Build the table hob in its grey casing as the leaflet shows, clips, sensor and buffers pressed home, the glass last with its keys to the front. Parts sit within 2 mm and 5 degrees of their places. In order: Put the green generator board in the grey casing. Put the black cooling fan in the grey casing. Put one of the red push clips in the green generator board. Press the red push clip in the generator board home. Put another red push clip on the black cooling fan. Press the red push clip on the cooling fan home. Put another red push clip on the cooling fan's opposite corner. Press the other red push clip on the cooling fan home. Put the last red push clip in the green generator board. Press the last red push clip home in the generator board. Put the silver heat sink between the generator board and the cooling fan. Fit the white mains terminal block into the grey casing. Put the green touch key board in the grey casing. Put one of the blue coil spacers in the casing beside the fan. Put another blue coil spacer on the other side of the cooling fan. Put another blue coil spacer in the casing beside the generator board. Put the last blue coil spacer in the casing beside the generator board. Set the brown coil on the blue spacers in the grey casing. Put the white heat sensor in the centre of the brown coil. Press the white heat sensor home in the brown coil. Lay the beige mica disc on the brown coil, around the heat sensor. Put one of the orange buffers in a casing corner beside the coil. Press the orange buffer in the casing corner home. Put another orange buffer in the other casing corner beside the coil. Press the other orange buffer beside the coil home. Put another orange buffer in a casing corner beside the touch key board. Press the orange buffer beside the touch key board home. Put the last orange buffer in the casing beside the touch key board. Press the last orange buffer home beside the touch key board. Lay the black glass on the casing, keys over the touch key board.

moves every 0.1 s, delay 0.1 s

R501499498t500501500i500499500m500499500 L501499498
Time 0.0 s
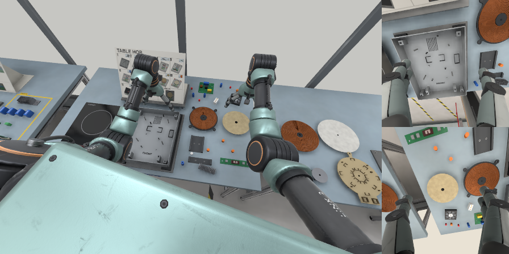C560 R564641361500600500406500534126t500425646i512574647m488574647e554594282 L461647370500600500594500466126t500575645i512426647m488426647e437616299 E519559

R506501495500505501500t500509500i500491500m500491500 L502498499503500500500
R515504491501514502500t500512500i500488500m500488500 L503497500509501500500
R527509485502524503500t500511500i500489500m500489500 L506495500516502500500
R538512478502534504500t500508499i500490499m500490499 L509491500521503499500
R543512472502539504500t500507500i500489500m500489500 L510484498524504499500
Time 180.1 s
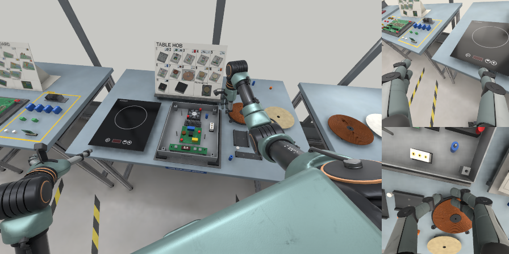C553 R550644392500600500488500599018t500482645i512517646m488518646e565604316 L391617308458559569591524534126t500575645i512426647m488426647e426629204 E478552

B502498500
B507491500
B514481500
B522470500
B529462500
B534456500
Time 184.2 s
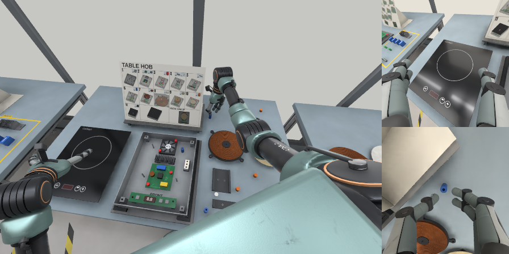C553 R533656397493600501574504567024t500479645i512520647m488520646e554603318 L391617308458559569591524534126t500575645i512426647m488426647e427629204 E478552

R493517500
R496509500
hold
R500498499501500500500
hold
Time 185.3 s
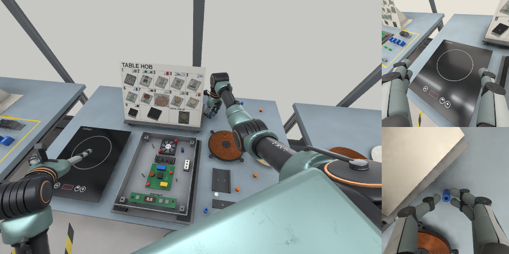C553 R531661397493600501574505567016t500483645i512515647m488516646e552602318 L391617308458559569591524534126t500575645i512426647m488426647e427629204 E478552

Rt500504500i500495500m500495500
Rt500504500i500495500m500495500
Rt500504500i500495500m500495500
Rt500499500i500495500m500495500
Rt500502499i500498499m500499499
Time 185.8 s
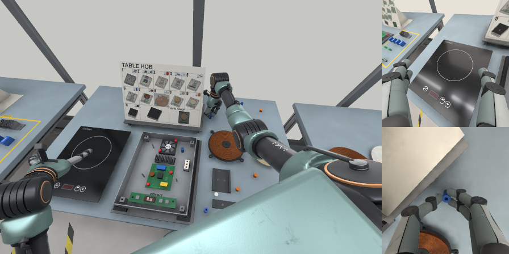C553 R531661397493600501574505567007t500486646i512510647m488511647e552602318 L391617308458559569591524534126t500575645i512426647m488426647e427629204 E478552

Rt500505498i500497498m500497498
Rt500508497i500497498
R501497499i500496498m500496498
R502488499
R505476497
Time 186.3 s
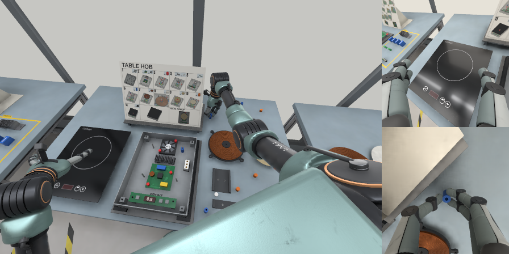C553 R532659397493600501574504567005t500488645i512510646m488511646e552602318 L391617308458559569591524534126t500575645i512426647m488426647e427629204 E478552

R509466489
R513463479500500499500
R517471466499500497500
R519481455500500497500
R518488455503500499500
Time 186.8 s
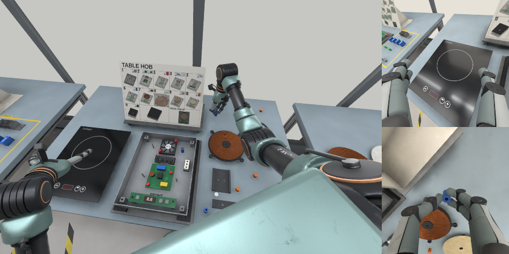C553 R539644384496600502574502567005t500488645i512510646m488511646e562610310 L391617308458559569591524534126t500575645i512426647m488426647e427629204 E478552

R517489458507500501500
R513492466506500501500
R509494475503500501500
R504497486
hold
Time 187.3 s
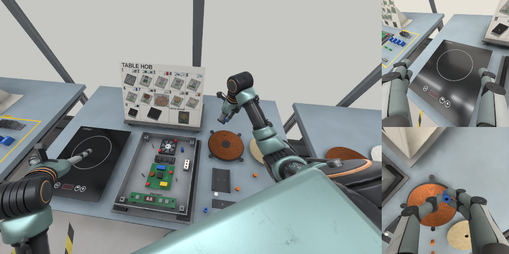C553 R544640369495599511574496567005t500488645i512510646m488511646e578616298 L391617308458559569591524534126t500575645i512426647m488426647e426629204 E478552

hold
hold
hold
hold
R501499499
R501499499
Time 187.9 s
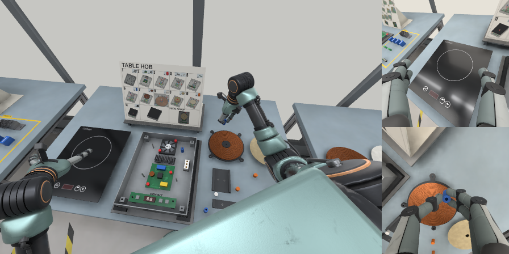C553 R544640369495599510574497567005t500488645i512510646m488511646e579616298 L391617308458559569591524534126t500575645i512426647m488426647e426629204 E478552

R501499499
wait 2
B500500501
B496502508
B490505520
B482509534
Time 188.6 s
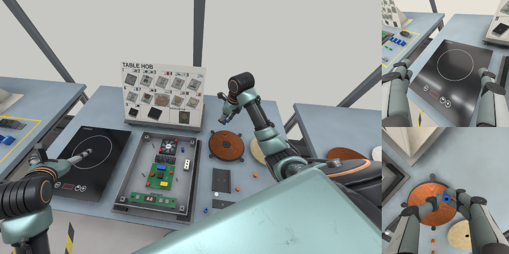C553 R545641368495599510574497567005t500488645i512510646m488511646e578616296 L391617308458559569591524534126t500575645i512426647m488426647e426629201 E478552

B475512547
B469514559
B466515567
B463516572
B462517574
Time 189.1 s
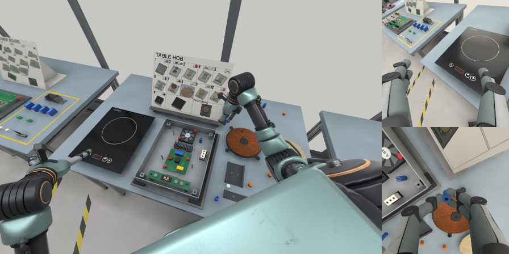C553 R545640368495599510574497567005t500488645i512510646m488511646e577616297 L391617308458559569591524534126t500575645i512426647m488426647e427629199 E478552

B463517571
B467515565
R501500500 B470513559
B475511549
B481509537
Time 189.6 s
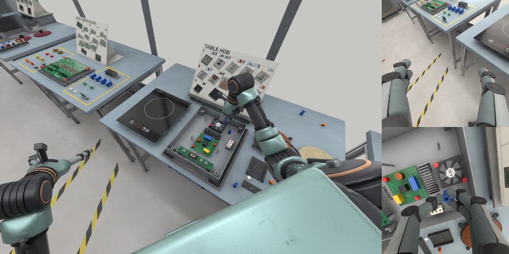C552 R545640369495599510574497567005t500488645i512510646m488511646e578616298 L391617309458559569591524534126t500575645i512426647m488426647e427629202 E478552

B489506522
hold
hold
hold
hold
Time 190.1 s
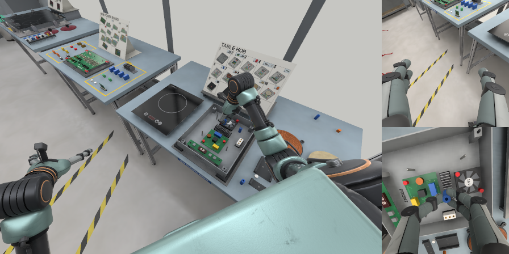C553 R545640369495599510574497567005t500488645i512510646m488511646e579616298 L391617309458559569591524534126t500575645i512426647m488426647e427629204 E478552

hold
hold
hold
hold
hold
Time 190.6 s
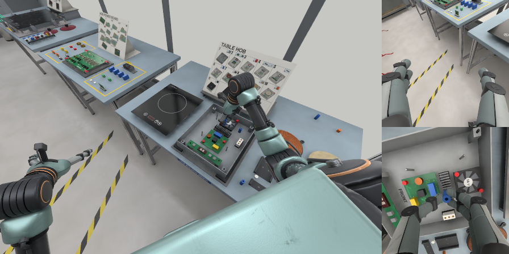C553 R545640369495599510574497567005t500488645i512510646m488511646e579616298 L391617308458559569591524534126t500575645i512426647m488426647e426629204 E478552

hold
R498499509500501500500
R495499520499502499500
R493499533496504498500
R491500540494505497500
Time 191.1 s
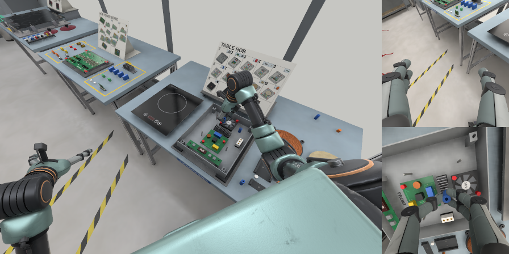C553 R543640375496600508576498566005t500488645i512510646m488511646e571614305 L391617308458559569591524534126t500575645i512426647m488426647e426629204 E478552

R490501540495504497500
R492504534496503498500
R496509521498503499500
R499513509
R500510501
